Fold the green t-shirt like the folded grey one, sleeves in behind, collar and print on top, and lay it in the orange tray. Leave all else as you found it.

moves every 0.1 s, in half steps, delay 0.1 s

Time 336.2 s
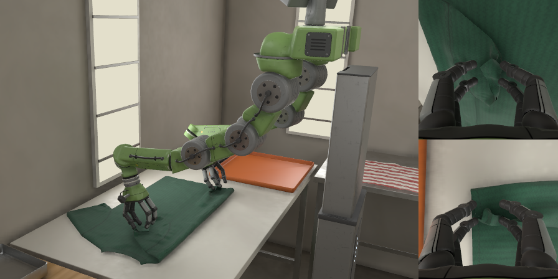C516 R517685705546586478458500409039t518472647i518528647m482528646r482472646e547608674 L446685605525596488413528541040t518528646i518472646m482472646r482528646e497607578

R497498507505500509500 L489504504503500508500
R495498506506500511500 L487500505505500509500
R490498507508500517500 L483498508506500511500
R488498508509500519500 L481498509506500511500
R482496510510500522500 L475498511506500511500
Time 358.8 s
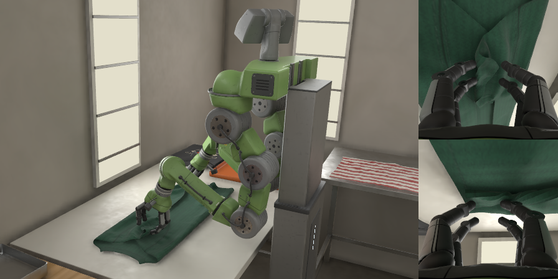C516 R482686718453585523457500410042t518471646i518529646m482527646r482473647e564659654 L452685602466593516416463539043t519530646i518471646m482471646r482529646e537655559

Rt500510498i500485497m500483496r500518495 Lm500501500
Rt500513496i500481495m500480494r500521493
Rt500509498i500488497m500488497r500513497
Rt500503500i500496500m500497500r500503500
Rt500492503i500513504m500516505r500483505
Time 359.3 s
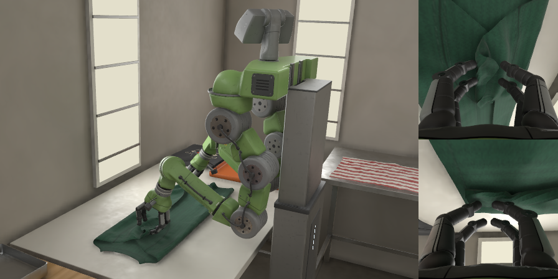C516 R482686718453585523457500410014t518483644i518512642m482510642r482491641e564659654 L452685602466593516416463539041t519528646i518471646m482472646r482528646e537655559

Rt500489502i500516504m500518504r500480504
Rt500491502m500515503e500506500
Rr500492501
R502500501e496512505 L501500498499500497500e500500500
R503500503497500497500 L503500499498500495500
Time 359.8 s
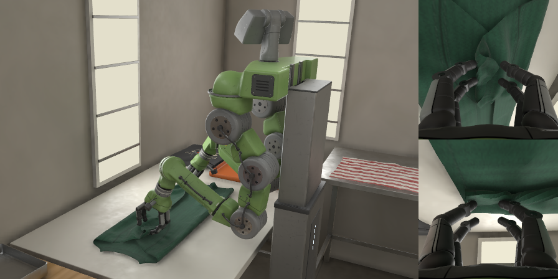C516 R482686718453585523457500410038t518473647i518527646m482527646r482473646e564660654 L452685602466593516416463539041t519528646i518471646m482472646r482528646e537656559

R505502503495500491500 L505504498495500491500
R505502503496500489500 L505504498494500489500
R507504503494500489500 L506506496494500489500
R509504504493500486500 L509504495495500487500
R510504502493500486500 L512504492493500486500
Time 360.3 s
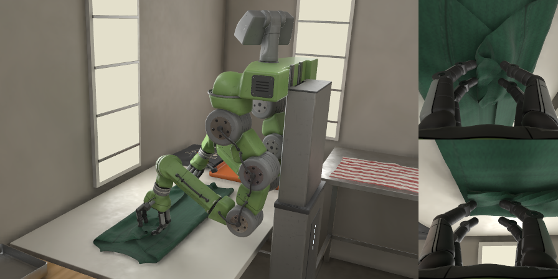C516 R483687719458588520457500410039t518472647i518528646m482528647r482472646e561660657 L453686601473595513414470540041t519528646i518472646m482472646r482528646e533655561

R513502500493500486500 L514504493491500485500
R514502498492500483500 L517504492492502483500
R515500496490500482500 L519504491494500484500
R519500493490500482500 L523502489493500486500t500497499i500505499m500505499r500495499
R524502491492500483500 L528502487494500489500t500491498i500514497m500514497r500487497
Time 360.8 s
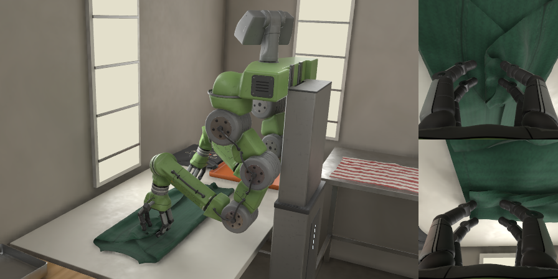C516 R487688719472595513457500410039t518472647i518528647m482528647r482472646e556659662 L458687599487599506410486542041t519528646i518472646m482472646r482528646e530653563

R530502487493500481500 L534500483494500489500t500486496i500521494m500521494r500479494
R533500485491500481500 L537500482494500489500t500490498i500515496m500515496r500485496
R536500484490500482500 L537502482494500489500t500506503i500490503m500490503r500510503
R535500485490500482500 L537502482496500489500t500512504i500483505m500483505r500517505
R533500486490500482500 L533500485496500489500
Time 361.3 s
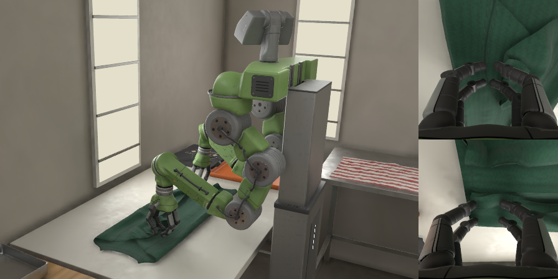C516 R495689715487599506457500410039t518472647i518528646m482528647r482472646e555655663 L466688595498600501410498543014t519517644i518488643m482488643r482512642e533649561

R528500487492500483500 L526500488495500491500
R524496487495500487500 L520496489496500494500
R521488488 L516488490497500497500
R519478491e511478490 L511480490
R517472492e507486494 L510474492e507484499
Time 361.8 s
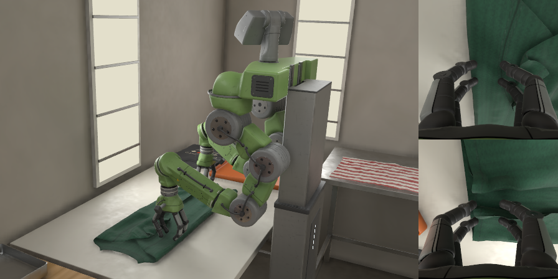C516 R502688712499600500457500410039t518472647i518528646m482528647r482472646e556651662 L473687592504600498410505543040t519528647i518472647m482472647r482527647e536645559

R514468493 L508470493
R511468494 L506470492
R511466494 L503470493
R509468495 L503472495
R506476496 L502478496
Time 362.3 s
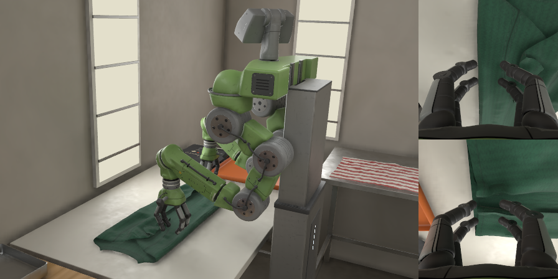C516 R506679710499600500457500410039t518472647i518528646m482528647r482472646e557645660 L474679590504600498410505543040t519528647i518472647m482472647r482528647e538640559

hold
hold
hold
R502496501 L501496498
R502482501e501480498 L501482498e500482500
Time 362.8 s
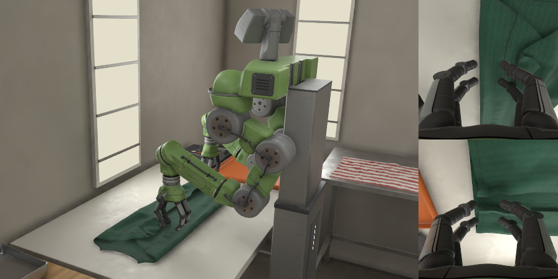C516 R506677710499600500457500410039t518472647i518528646m482528647r482472646e558642660 L475677589505600498410505543040t519528647i518472647m482472647r482528647e538637559

R501466498e501464498 L503466499e500466500
R501456498e500454500 L502456501e500456500
R501458498e500458500 L500458500e499458502
R500466500e500466500 L500466500e499466502
R500482500 L501484498
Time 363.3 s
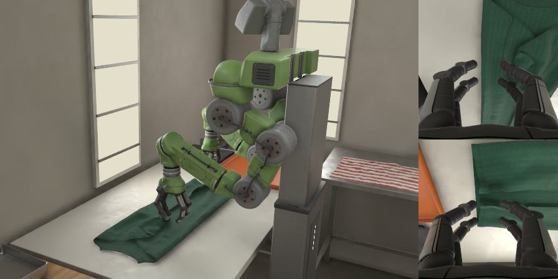C516 R507668710499600500457500410039t518472647i518528646m482528647r482472646e558634660 L475668590505600498410505543040t519528647i518472647m482472647r482528647e538629559

hold
hold
hold
hold
B499497500
B496486500
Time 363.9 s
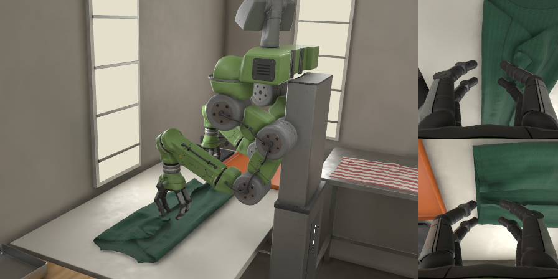C516 R506666710499600500457500410039t518472647i518528646m482528647r482472646e558631660 L475666589505600498410505543040t519528647i518472647m482472647r482528647e538627559

L502498501 B492472500
L506496507500500500500 B488459500
B486453500
B486453501
B489462501
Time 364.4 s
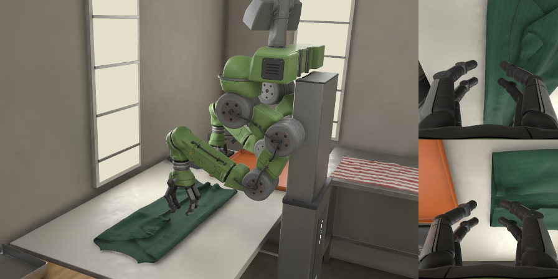C516 R517666722500600500457500410039t518472647i518528646m482528647r482472646e569631672 L485666601505600498410506543040t519528647i518472647m482472647r482528647e548627571

B493477500
hold
hold
hold
R500500500 L500500500
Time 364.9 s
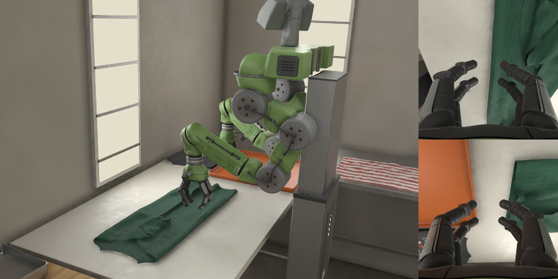C516 R525666730499600500457500410039t518472647i518528646m482528647r482472646e576631680 L493666610505600498410505542040t519528647i518472647m482472647r482528647e556627580

hold
hold
hold
hold
hold
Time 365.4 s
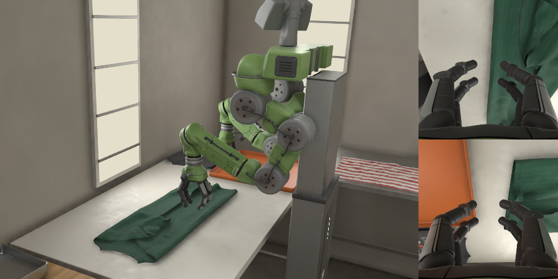C516 R525666731499600500457500410039t518472647i518528646m482528647r482472646e576631680 L493666610505600498410505543040t519528647i518472647m482472647r482528647e556627579

hold
R499502493500494500500t500502500i500499500m500498500r500501500 L492500514502500501500t500498500i500502500m500502500r500499500
R498506490500490500500t500504499i500496499m500495499r500504499 L484498530t500495499i500506499m500506499r500495499
R494508489500486500500t500509498i500487497m500487497r500512497 L478498538504500502500t500498500i500502500m500501500r500499500
R493506486502484501500t500499500i500499500m500499500r500501500 L475500541505500503500
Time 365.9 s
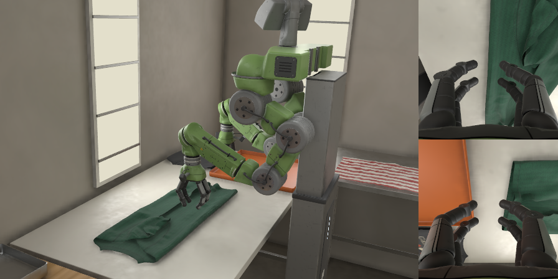C516 R524667729499600500460500408037t518474647i518527646m482526646r482473646e576632680 L491666613505600499410505543036t519526647i518474647m482474647r482526646e553627580

R492508483502482501500t500497501m500503501 L475500546505500503500m500498500
R491508481500480500500 L473498549505500503500t500501500e464504516
R491508481500480500500r500497501e503512497 L473498554507500503500i500499500e463498518
R493510481501480503500e504516495 L473500558506500505500e464500521
R493512481501478503500 L475500563506500505500e463504523
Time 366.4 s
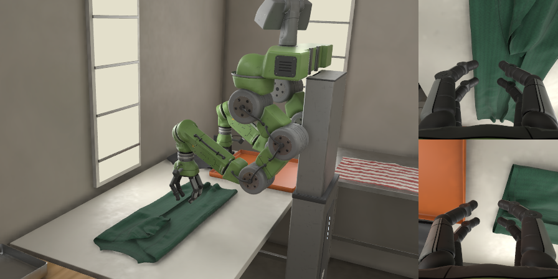C516 R522669725499600501476501403035t518474647i518525646m482525647r482475646e578634678 L484666625503600503410501543035t519526647i518475647m482474646r482526646e543629584

R502500501500500500500 L503500499500500500500e500500500
hold
R504494502 L510500478
R502498496
hold
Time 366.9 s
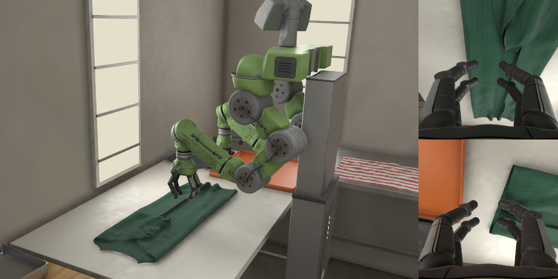C516 R521670724499600501480501402036t518474647i518526646m482526647r482474647e578635678 L482666629502600503410500543036t519526647i518474647m482474646r482526646e541629585

L500500500
hold
R503500499e503498499 Le503498499
R503500499e503496497 L503500499e503494497
Re503496499 Le503494497
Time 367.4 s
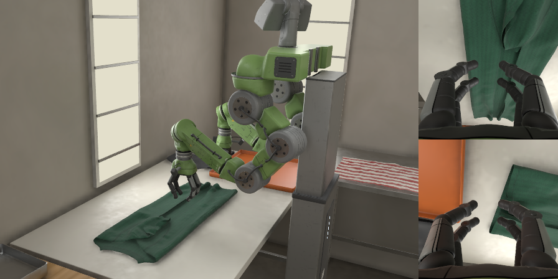C516 R521670724499600501480501402036t518474647i518526646m482526647r482474647e578635678 L482666629502600503410501543036t519526647i518474647m482474646r482526646e541629585

hold
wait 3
R501500498
L501500498
hold
hold
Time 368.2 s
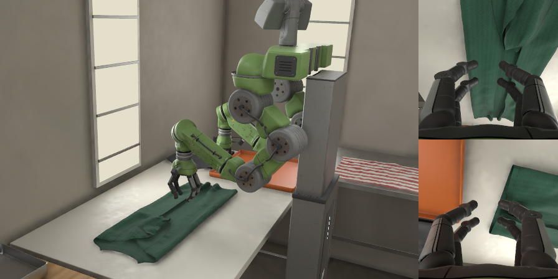C516 R521670724499600501480501402036t518474647i518526646m482526647r482474647e578634678 L482667628502600503410501543036t519526647i518474647m482474646r482526646e541628585

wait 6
R498502495500496500500 L497500512
R496504489502490501500 L492500527502500501500
R500500500500500500500 L500500500500500500500
hold
R504496502 L505498489
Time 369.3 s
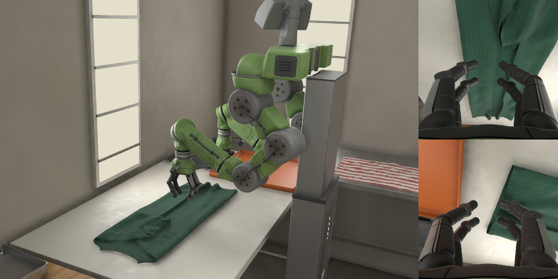C516 R521670723499600501482501402036t518474647i518526646m482526647r482474647e579635678 L481667631502600504410500543036t519526647i518474647m482474646r482526646e540629586

hold
hold
hold
R499500497 B500499500
R495500496 B499497500
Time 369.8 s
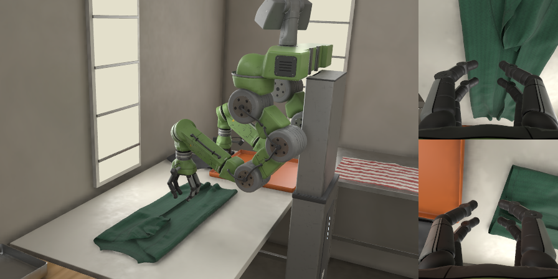C516 R521670723499600501481501402036t518474647i518526646m482526647r482474647e578634678 L482667629502600503410500543036t519526647i518474647m482474646r482526646e541628586

R491500491 B497494500
R488500488 B496492500
R487498485 B495490500
R485498484 B495488500
R480498482 B494486500
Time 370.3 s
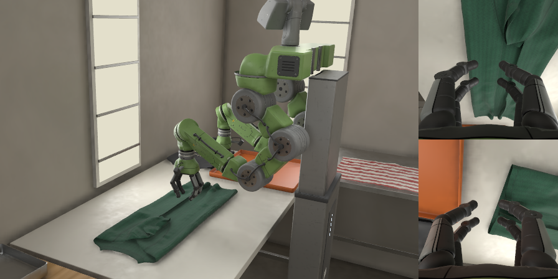C516 R521670723499600501481501402036t518474647i518526646m482526647r482474647e580634681 L485667632502600504410501543036t519526647i518474647m482474646r482526646e543628588

R480500482 B494486501
R480500482 B494487501
R482498483 B495489500
R483498484 B495490500
R489500486 B496492500
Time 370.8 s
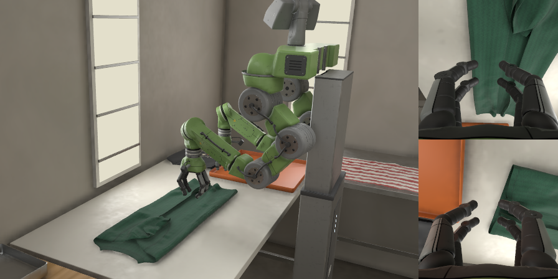C516 R521670724499600501481501402036t518474647i518526646m482526647r482474647e584635687 L491667637502600503410500543036t519526647i518474647m482474646r482526646e549628593

R493500490 B498494500
R496498494
hold
hold
hold
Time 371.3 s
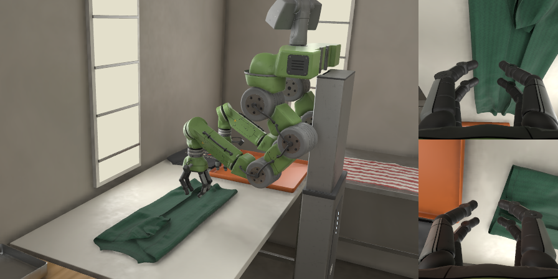C516 R521670724499600501481501402036t518474647i518526646m482526647r482474647e585635689 L492667639502600503410501543036t519526647i518474647m482474646r482526646e551628595

hold
hold
R502502496500494500500 L495498515
R500504491500486500500 L488500530502500501500
R497504488501482498500e506492496 L483500541504500500500e475498517
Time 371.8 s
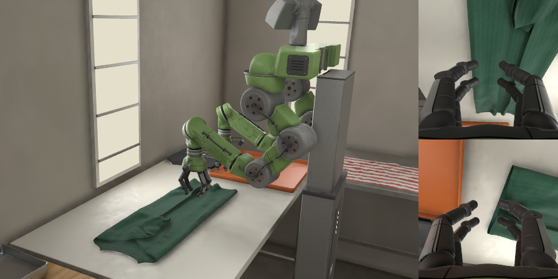C516 R521670723499600501484501401036t518474647i518526646m482526647r482474647e585635689 L491667640502600504410500543036t519526647i518474647m482474646r482526646e550628595

R498504486503482499500 L483500543504500500500
R499506484502480501500 L482500549506500501500
R500508485500476500500 L482502553
R500506485501474498500 L482500558505500503500
R501508483501474498500 L485502561505500503500
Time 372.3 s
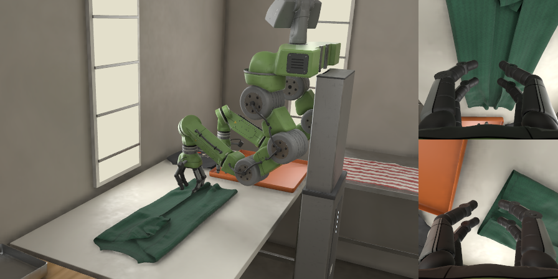C516 R520672719499600502503502400036t518474647i518526646m482526647r482474647e587635688 L486667653502600507410499543036t519526647i518474647m482474646r482526646e542629601

R503508484503472499500 L486502564508498502500
R503508484503470499500 L487502567
R505508485501468498500e513494495 L490502570508500502500
R505508485500468500500e513492495 L493504572508500502500
R508508486500468500500 L497506573507500499500
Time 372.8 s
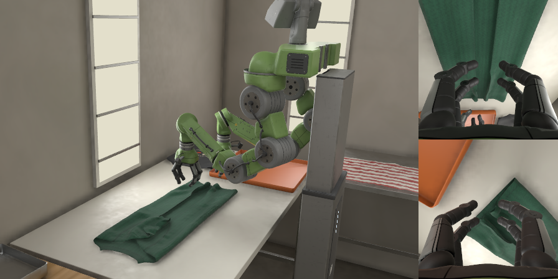C516 R521675715500600503530503405036t518474647i518526646m482526647r482474647e589634687 L482668672501599512409496542036t519526647i518474647m482474646r482526646e533632611

R510508487501468498500 L501506575508500497500
R510508487501468498500 L502508578508500497500
R513510486501468498500 L504510581506500496500
R515510487501468498500e511502496 L508512583507500494500e478486547
R515510487499468497500e515500496 L508514583507502494500
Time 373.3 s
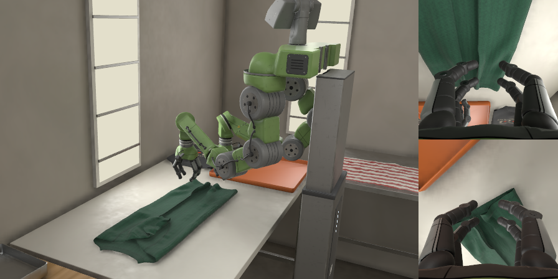C516 R523677712500600504557503418036t518474647i518526646m482526647r482474647e593633686 L482671693505598517409497542036t519526647i518474647m482474646r482526646e526632623

R515508487499470497500e515494496 L512516578507500494500
R514508489502470496500 L515514573508500497500
R514508489501470498500 L516514565508500497500
R513508491499472497500 L518516557507500494500
R512508492499476497500 L518516548
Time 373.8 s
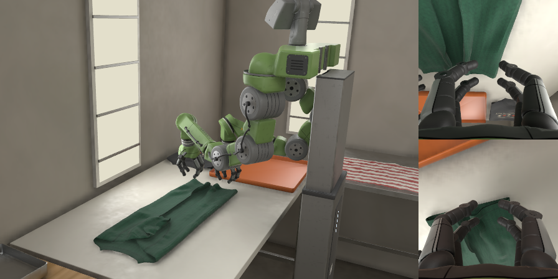C516 R527680710502600504577502437036t518474647i518526646m482526647r482474647e597633684 L486675713510597521409500542036t519526647i518474647m482474646r482526646e522630635

R511508494501480498500 L519514540
R511506494500482500500 L518514533
R510504493500486500500 L518514528
R507504494500488500500 L515514525
R507506494500488500500 L515512520
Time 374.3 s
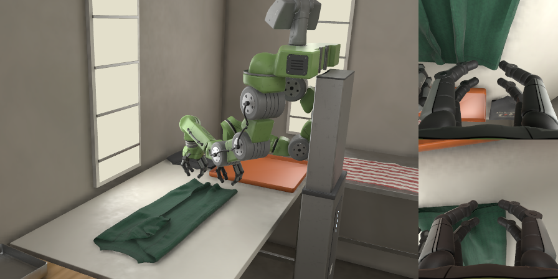C516 R529682709502600505587500451036t518474647i518526646m482526647r482474647e600632684 L490680723511597522409500542036t519526647i518474647m482474646r482526646e521628642

R507504494500490500500 L515510516
R504504495500490500500 L512508512
R503502497 L506506507
L502502501
hold
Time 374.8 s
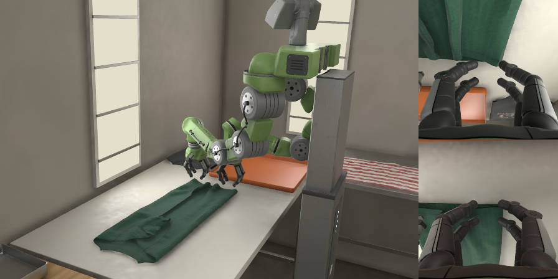C516 R530683708502600505591500458036t518474647i518526646m482526647r482474647e602632683 L493682727511597523409500542036t519526647i518474647m482474646r482526646e522628645

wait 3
R500498496 L502496496
hold
R502498496
hold
hold
R501504498 L502504496
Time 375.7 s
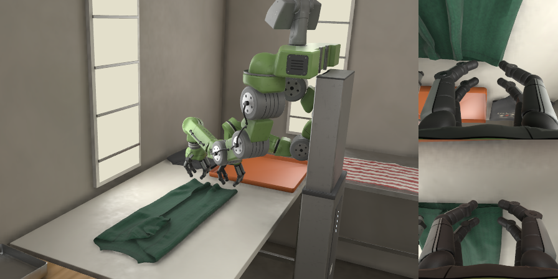C516 R530683708502600505591500457036t518474647i518526646m482526647r482474647e602632683 L493682727511597523409500542036t519526647i518474647m482474646r482526646e522628644

R499510497501500498500 L503510495
R499514497 L505514494503500499500
R499516497 L505516494
R499516497502500501500 L506518492
R501516498503500499500 L508518493500502500500
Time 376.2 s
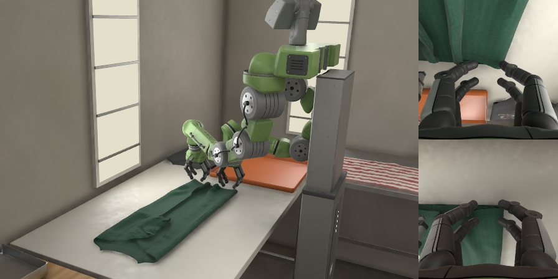C516 R530686708503600505590499457036t518474647i518526646m482526647r482474647e602633683 L494685726511596524409500542036t519526647i518474647m482474646r482526646e523629643

R501514498 L507516494
R498512499 L505512494
R499506497
R501502498
hold
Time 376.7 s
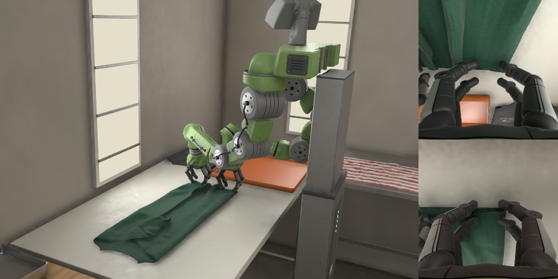C516 R530689708503600506590499457036t518474647i518526646m482526647r482474647e602635684 L495689725511597523410500543036t519526647i518474647m482474646r482526646e523631642

hold
hold
L501500498
R501502498 L502504501
L502506501
R501502498 L503506499
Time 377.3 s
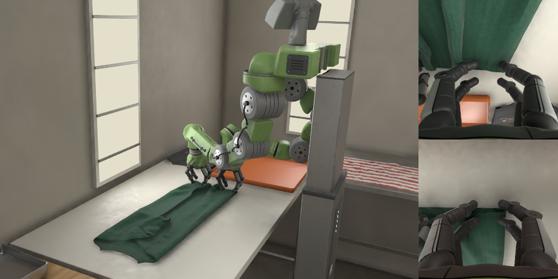C516 R530690708503600506590499457036t518474647i518526646m482526647r482474647e602635684 L495689725511596524410500543036t519526647i518474647m482474646r482526646e523631642

R501502498 L503506499
R501504498 L503508499
L501506498
Rm500501500
R501502498
R501504498 Li500499501
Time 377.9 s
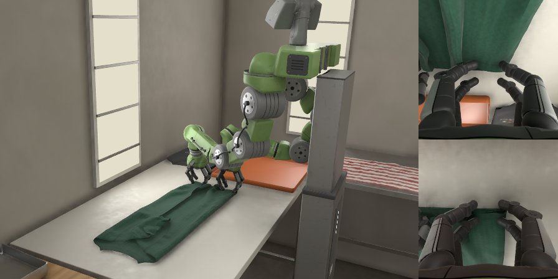C516 R530690708503600506590500457036t518474647i518526646m482525646r482474646e602635684 L495690726511597524410500543036t519526647i518474646m482474646r482526646e523631642

L501506498
hold
Rm500502501
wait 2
Rt500505499i500496500m500497500r500504500 L503506497t500496500i500503501m500504500r500496500
R500502500t500506499m500496500 Lt500495500i500504500r500495500
R497502501t500505500i500496500m500496500r500504500 L504506495i500504500m500505500
Rt500504500i500496500m500496500r500504500 L504506495t500495500i500504500m500505500r500495500
R497502501t500504500i500496500m500496500r500504500 L507506494t500495500r500495500
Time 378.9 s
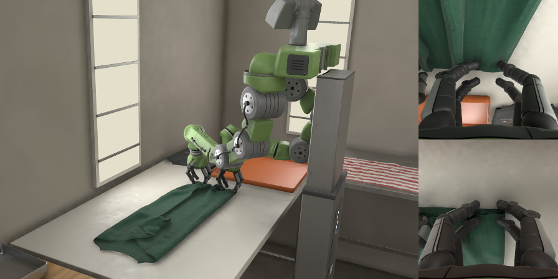C516 R530690708503600506590500457027t518479646i518522646m482523646r482477646e601635684 L495690726511597524410500543029t519522646i518477646m482477646r482522646e523631642

R497502501t500505500i500496500r500504500 Lt500495500i500504500m500504500
R497502501t500504500i500496500m500496500r500504500 L507508494t500495500m500505500r500495500
R497502501t500504500i500496500r500504500 Lt500495500i500503501r500495500
R497502501t500504500i500496500m500496500 L505508494t500495500i500503501m500505500r500495500
R497502501t500504500i500496500r500504500 L507508494t500496500i500503501m500505500r500495500
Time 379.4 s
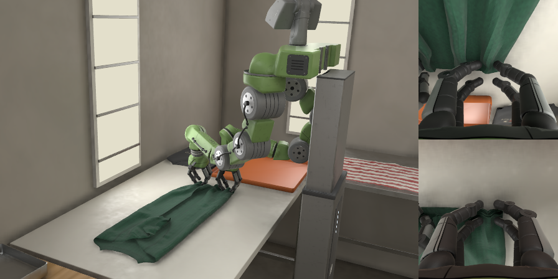C516 R529691708503600506590500457015t518485646i518517646m482519646r482482646e600635684 L496690725511597524410500543018t518515646i518481646m482484646r482516647e524632642

R497502501t500504500i500496500m500497500 Lt500495500i500504501m500505500r500495500
R497502501t500504500i500496500m500497500r500504500 L504508495t500495500i500504501m500505500r500495500
R497502501t500504500i500496500m500496500 L507508494t500495500m500505500r500495500
R496502500t500504500i500496500r500504500 L507510494t500499500i500505500m500505500r500495500
R497502501t500504500i500496500m500496500 Li500505500m500505500r500495500
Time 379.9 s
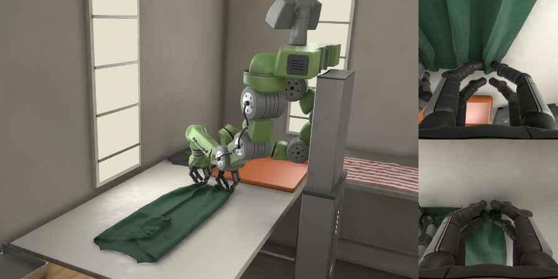C516 R528690709503600506590500457004t518491646i518511646m482516646r482486646e599636684 L497690725511597524410500543009t518511647i518485647m482490647r482509647e525632641

Rt500504500i500496500m500496500r500504500 L504510495i500505500m500505500r500495500
R500504500t500504500i500495500m500496500r500504500 Li500499500m500506499r500494499
Rt500505500i500495500m500495500r500504500 Li500499500m500507499r500494499
R500506500t500505500i500494500m500499500r500505500 L502508496t500488495i500514494m500516492r500484492
Ri500492499r500505500 Lt500476487i500531483m500532479r500468478
